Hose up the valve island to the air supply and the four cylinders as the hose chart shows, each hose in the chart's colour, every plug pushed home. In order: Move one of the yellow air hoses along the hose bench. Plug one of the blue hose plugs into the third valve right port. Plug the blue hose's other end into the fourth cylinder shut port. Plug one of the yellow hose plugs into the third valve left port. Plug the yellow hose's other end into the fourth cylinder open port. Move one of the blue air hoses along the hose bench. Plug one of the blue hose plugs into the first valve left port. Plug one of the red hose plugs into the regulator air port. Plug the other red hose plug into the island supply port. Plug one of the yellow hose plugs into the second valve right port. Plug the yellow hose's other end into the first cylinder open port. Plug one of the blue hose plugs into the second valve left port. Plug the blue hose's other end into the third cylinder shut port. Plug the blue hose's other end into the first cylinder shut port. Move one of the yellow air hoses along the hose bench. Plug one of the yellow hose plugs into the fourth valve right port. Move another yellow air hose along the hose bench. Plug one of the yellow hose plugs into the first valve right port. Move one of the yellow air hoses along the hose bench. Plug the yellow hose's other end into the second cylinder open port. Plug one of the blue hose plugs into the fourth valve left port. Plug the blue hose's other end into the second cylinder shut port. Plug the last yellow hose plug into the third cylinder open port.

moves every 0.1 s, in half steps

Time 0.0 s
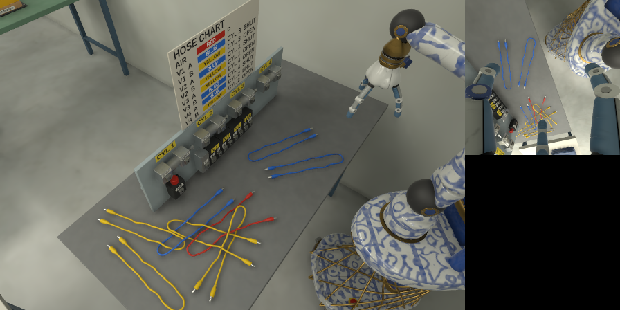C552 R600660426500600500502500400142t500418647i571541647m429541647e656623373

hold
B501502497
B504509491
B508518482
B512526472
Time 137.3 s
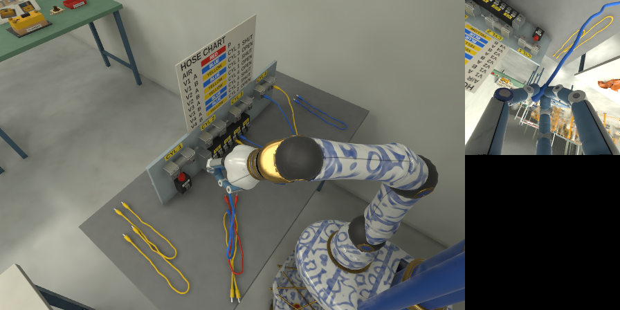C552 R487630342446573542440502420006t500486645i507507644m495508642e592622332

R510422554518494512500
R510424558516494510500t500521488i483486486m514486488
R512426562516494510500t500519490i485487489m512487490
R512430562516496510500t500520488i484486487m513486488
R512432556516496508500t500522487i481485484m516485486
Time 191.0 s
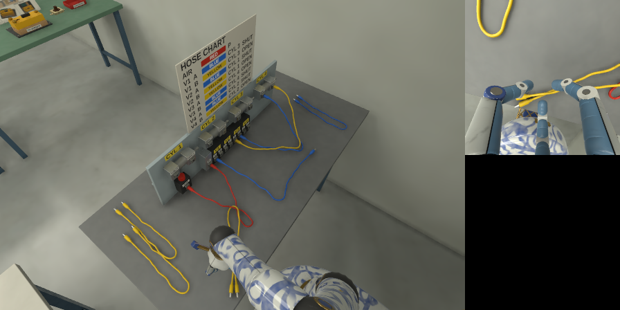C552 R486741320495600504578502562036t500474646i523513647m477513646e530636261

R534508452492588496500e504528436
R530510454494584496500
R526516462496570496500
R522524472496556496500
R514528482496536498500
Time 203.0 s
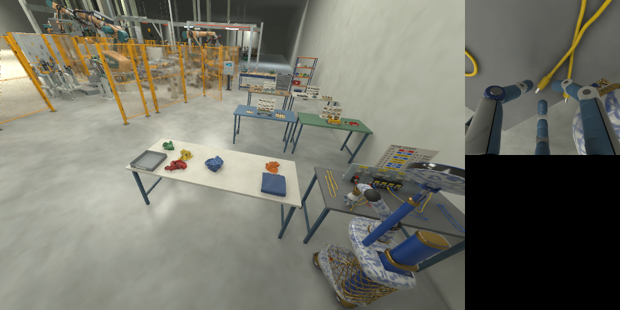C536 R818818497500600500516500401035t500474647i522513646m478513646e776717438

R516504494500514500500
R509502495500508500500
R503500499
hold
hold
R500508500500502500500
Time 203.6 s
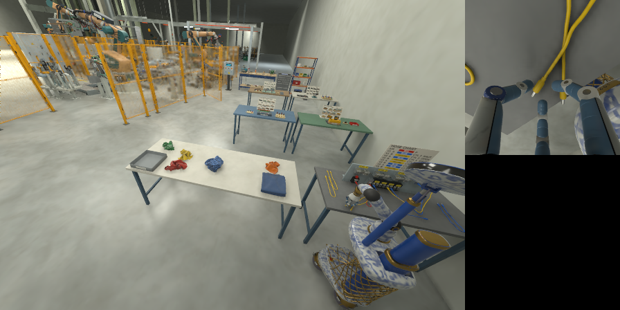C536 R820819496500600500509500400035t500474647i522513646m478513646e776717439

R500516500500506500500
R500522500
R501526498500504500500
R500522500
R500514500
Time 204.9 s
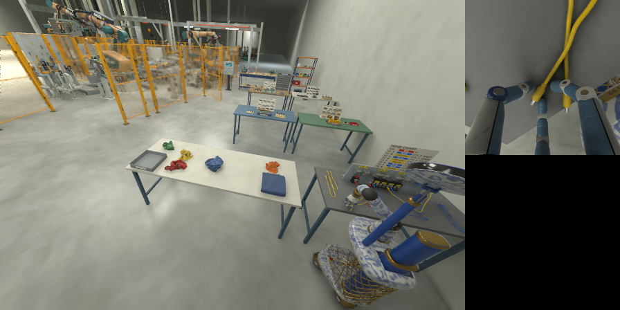C536 R820824496500600500505500400030t500478647i520512647m480512647e776719442

Rt500506500i496497500m505497500
Rt500505500i496497500
Rt500506500i496497500m504497500
Rt500506500i496497500m504497500
R500512496t500501500i496498500m500499500
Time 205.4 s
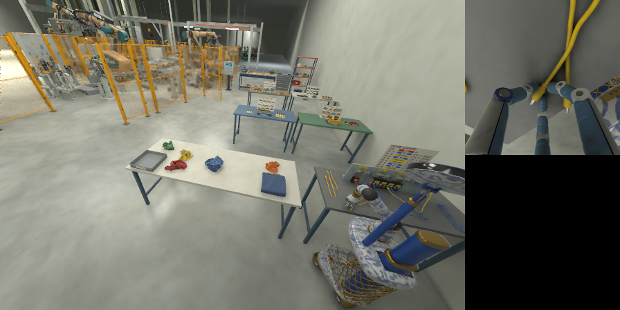C536 R820824496500600501505501400018t500483647i514508647m484510647e776719442

Rt500502499i499500499m501499499
R500516496t500511495i489494494m512493494
R499516497t500520490i479488486m523487486e491514509
R500516496t500525485i473484479m528483479
Rt500524486i478485482m522484482
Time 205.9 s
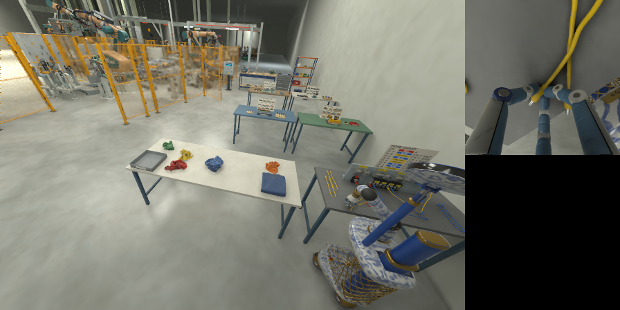C536 R820825497500600502505502400006t500485645i506507643m494508642e775720442

Rt500524487i480485483m519485484
hold
hold
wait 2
R499506493
R499496493
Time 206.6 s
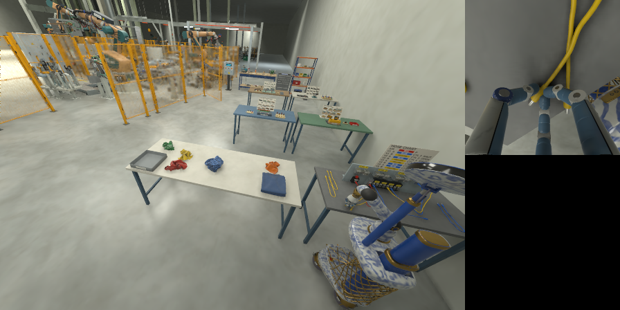C536 R820824496500600501505501400006t500485646i506507643m495508642e775720442

R500488496
R500480500
R500472500
R500470500
R500470500
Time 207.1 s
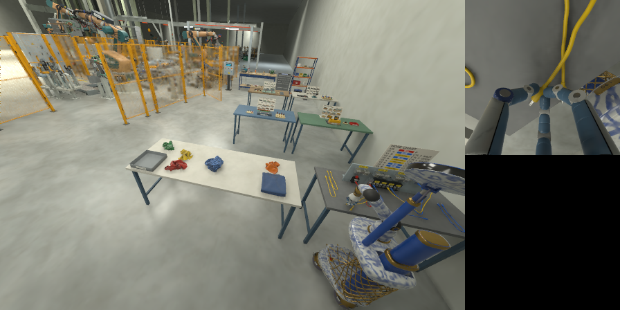C536 R820818496500600500505500400006t500486646i506507643m495508642e776718439

R500476500
R500486500
hold
hold
hold
R500496500
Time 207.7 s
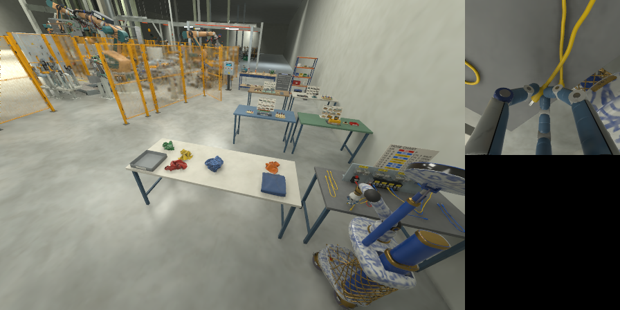C536 R820815496500600500505500400006t500486646i506507643m495508642e776717437

R501492498
R501490498
R500488500
R500488500
R500492500
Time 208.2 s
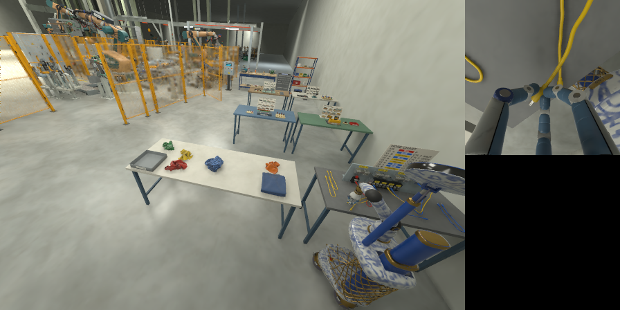C536 R820813496500600500505500400006t500486646i506507643m495508642e777716436

R500496500
R502498501
hold
hold
hold
B500494500
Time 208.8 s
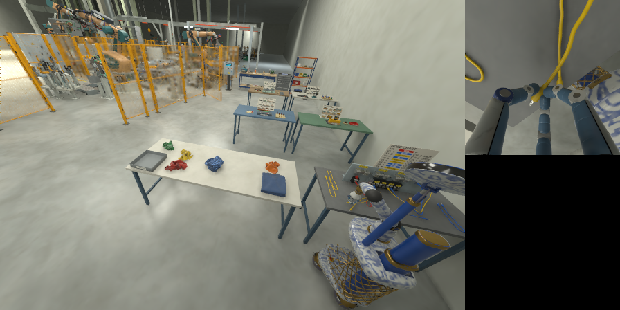C536 R820812496500600500505500400006t500486646i506507643m495508642e777716435

B500484500
B500472500
B500462500
B500454500
B500449500
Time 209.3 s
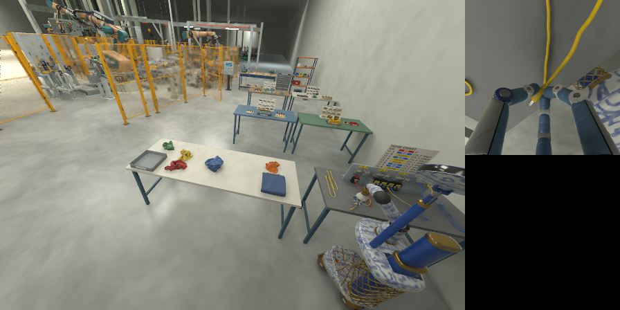C536 R836812492500600500505500400006t500486646i506507643m495508642e793716432

B500445500
B500445500
Rt500524485i480486484m518484484 B500448500
B500453500
B500461500
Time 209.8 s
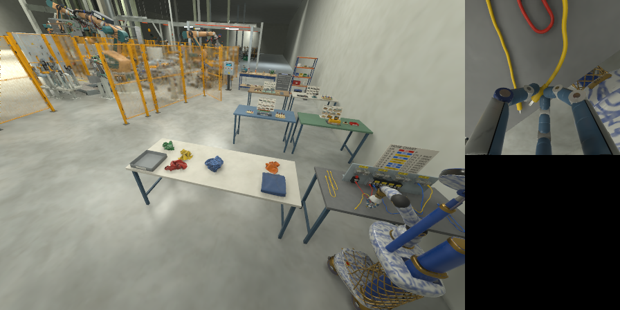C536 R864812486500600500505500400006t500486646i506507643m495508642e821716425

B500471500
B500482500
hold
hold
R504494502500494500500
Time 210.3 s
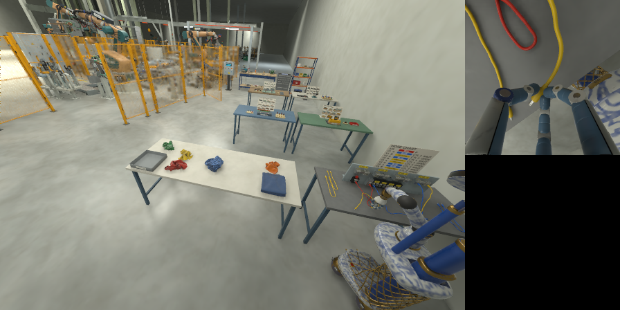C536 R872812484500600500505500400006t500486646i506507643m495508642e829716423

R511486501500486500500
R519476502500476500500
R526466506503466499500
R536456508503454499500
R540446508501444498500
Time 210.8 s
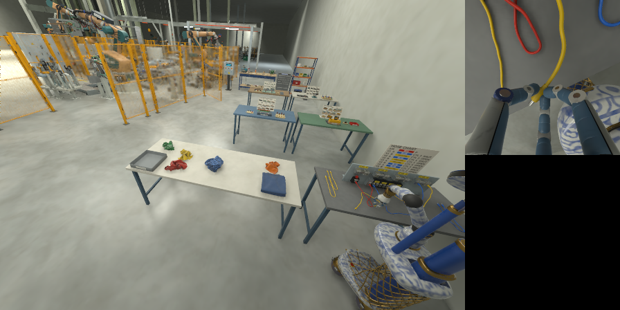C536 R878804485500600501532501405006t500486646i506507643m495508642e836709422

R545440508501440498500
R547440509501438498500
R549440508501436498500
R549440509501436498500
R549446509501436498500
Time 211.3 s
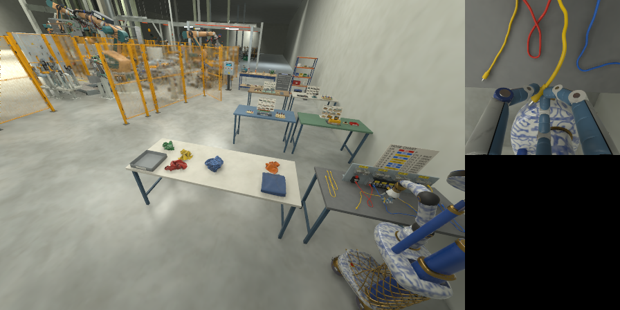C536 R891788487500600502580502440006t500486646i506507643m495508642e853698419

R553454509502438496500
R559466510502438496500e577474492
R563476512502436496500e590474496
R568492514501436498500
R570502515502438496500e605486503
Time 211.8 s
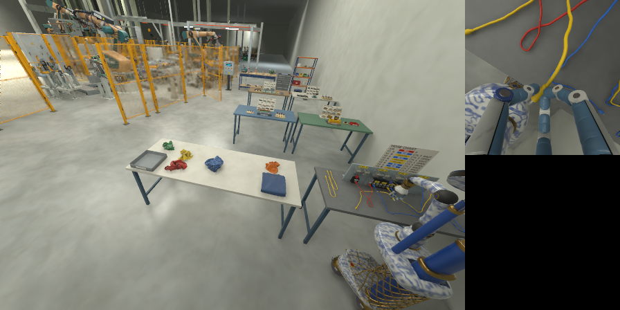C536 R908780490500600503600500497005t500486646i506507643m495508642e877691417

R562504514502448496500e554498512
R552504511502458496500e502504529
R548508511502460496500e483508541
R558510512502452496500e486510549
R571510513502444496500e496514556
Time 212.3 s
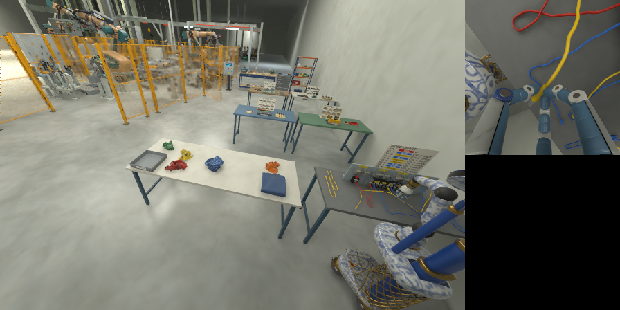C536 R923782493501600505591497542005t500486646i505507643m495508643e881692426

R575512515502438496500e509516557
R576510516502436496500e518518555
R579510515503436495500m518483484e526518552
R577510514503436495500e532518546
R577510514503436495500e537518544
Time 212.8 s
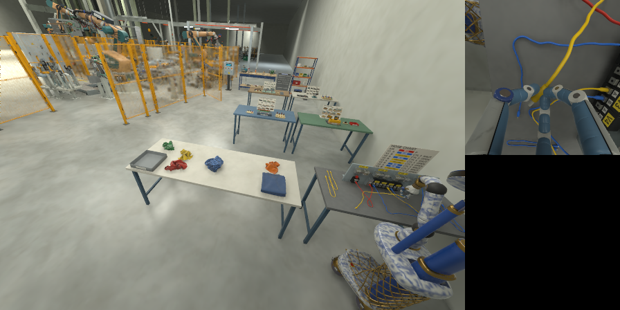C536 R944785497501600506551495586005t500486645i505507643m494508643e886697442

R577510514503436495500e543520540
R575510515503438495500e545522536
R572510516503438495500e547522533
R561512522503436493500e545522527
R544514529503436493500e536522521
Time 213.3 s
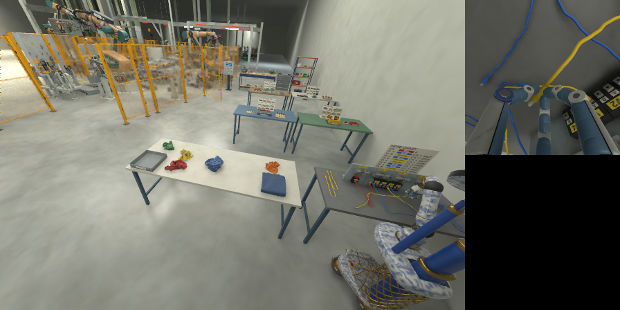C536 R964788502501600508494493600005t500486645i505507643m494508643e899703452

R522518537503436493500e527520522
R505522546502436492500
R485524555502436492500
R472526560501438494500
R467528562501438494500
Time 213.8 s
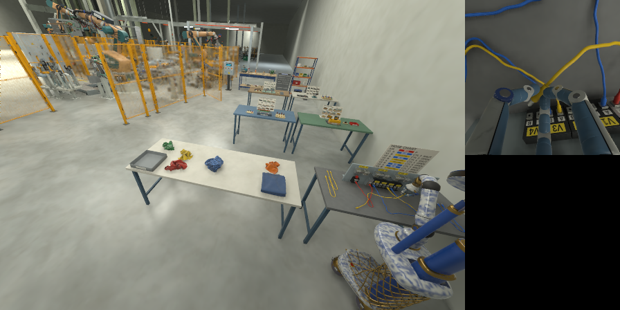C536 R964794516502600509437494578005t500486645i505507643m494508643e904709458

R466528564503438493500
R467526562503438493500
R467528562502440492500
R472530560501448494500
R477530553502456496500
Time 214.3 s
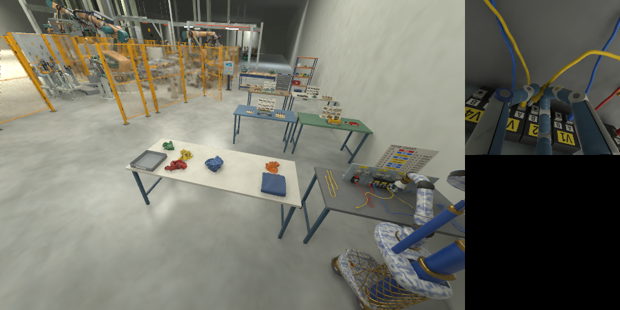C536 R955802533503599510405500532005t500486645i505507643m494508643e905716465

R485530546502466496500
R493528539502478496500e503532528
R497526530501488498500t500520489i485488489m514485489
R501522521t500517491i488489491m511487491
R505514513
